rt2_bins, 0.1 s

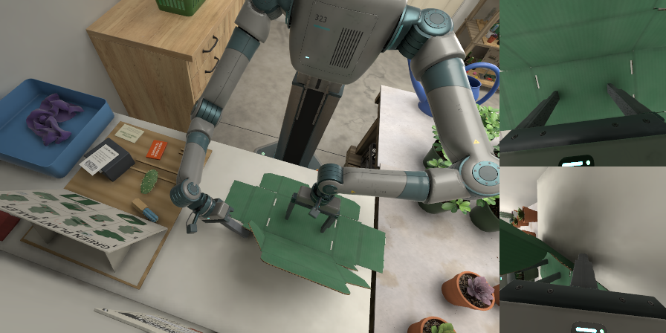R 675 -75 19, -1 75 -67, 0 -67 -75, 0. L 556 114 16, 14 0 -99, 0 -100 0, 120. Base. Camera 929 -10 875, -51 -14 -85, -35 94 5

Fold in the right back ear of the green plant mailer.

0 128 128 128 128 128 128 255 128 128 128 128 128 128 16 128 128 128
